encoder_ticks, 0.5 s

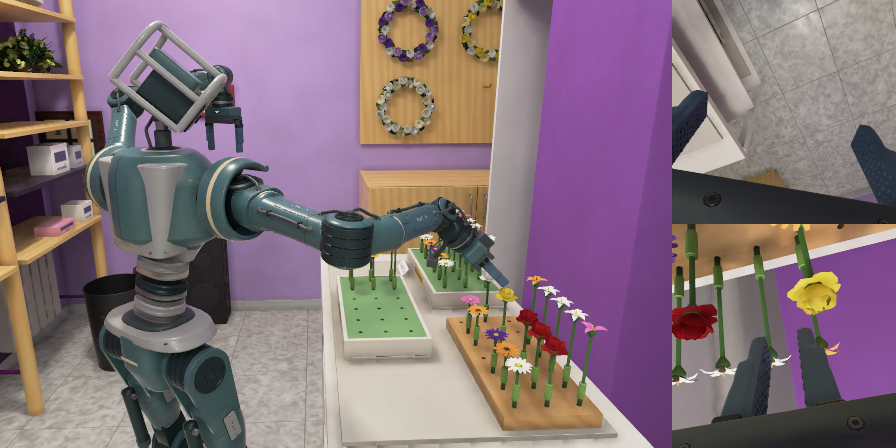R joints 103 106 -106 102 48 -62 60, 367 -691 226, 41 -57 -71, 81 59 0, 22. L joints 139 39 -103 100 130 -102 61, 374 164 465, 0 0 -100, 0 100 0, 110. Torso joints 492. Base. Camera -700 -972 639, 80 54 -26, 56 -83 0
3223,3258,847,3205,2595,1347,2735,22,3632,2494,876,3183,3532,883,2739,110,492,0,0,2048

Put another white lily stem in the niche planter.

3215,3170,767,2968,2669,1513,2655,22,3632,2494,876,3183,3531,883,2739,110,492,0,0,2048
